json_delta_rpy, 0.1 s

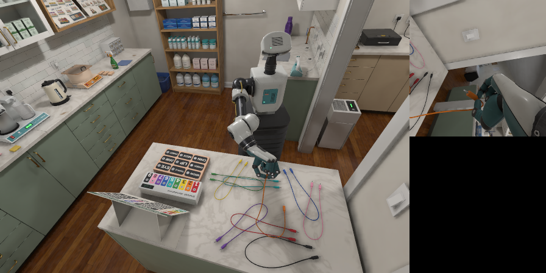R 717 -165 1247, 69 -4 -72, 33 91 27, 0, tips 17 38 105, 19 55 107, 6 46 62, -10 42 56, -22 42 51. Base. Camera 1152 -339 1898, -73 -7 -68, -1 100 -9

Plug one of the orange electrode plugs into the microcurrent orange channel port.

{"arm": {"position": {"x": -1.3, "y": -4.5, "z": 23.1}, "rotation": {"roll": -0.8, "pitch": -2.9, "yaw": 0.1}}}
